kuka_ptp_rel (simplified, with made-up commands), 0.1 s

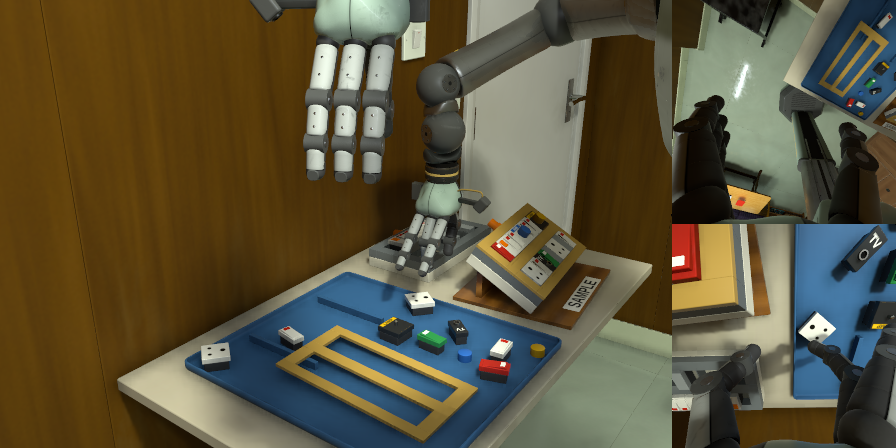R joints 76 65 -100 111 -71 -14 65, 424 -347 98, 0 0 -100, 35 94 0, 55, tips 0 -37 145, 23 103 129, 0 36 147, -23 102 129. L joints -26 137 50 124 -74 40 -110, 418 246 457, 0 0 -100, 0 -100 0, 126, tips 0 76 145, 23 -74 147, 0 -74 147, -23 -74 147. Torso joints 890. Base. Camera 279 813 598, 27 -90 -35, -96 -28 -2

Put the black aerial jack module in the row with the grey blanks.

R: PTP_REL {A1 -0.31, A2 -2.23, A3 -0.77, A4 1.81, A5 0.00, A6 -1.57, A7 -3.38}
R: GRIP(54.6)
L: PTP_REL {A1 -0.13, A2 -0.06, A3 -0.02, A4 0.13, A5 0.11, A6 -0.19, A7 0.13}
SET_torso({t1 1.4})
